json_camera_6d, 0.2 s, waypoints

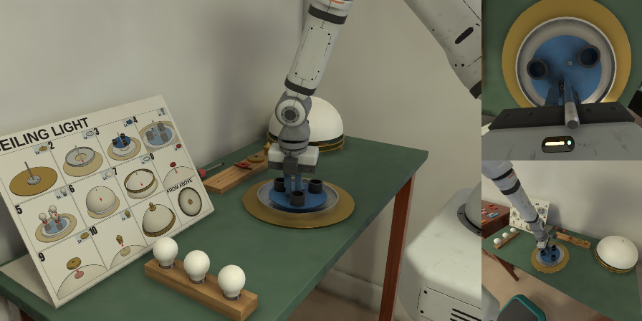R 127 76 1067, 5 86 51, 96 10 -27, 11. Base. Camera 497, -1 -93 -37
{"arm": {"position": [0.127, 0.076, 1.067], "rotation": [0.278, -0.507, 0.816, 0.959, 0.098, -0.266], "gripper": 0.011}, "base": [0.000, 0.000, 0.000]}

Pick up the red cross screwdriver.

{"arm": {"position": [0.126, 0.059, 1.059], "rotation": [0.278, -0.507, 0.816, 0.959, 0.098, -0.266], "gripper": 0.023}, "base": [0.000, 0.000, 0.000]}
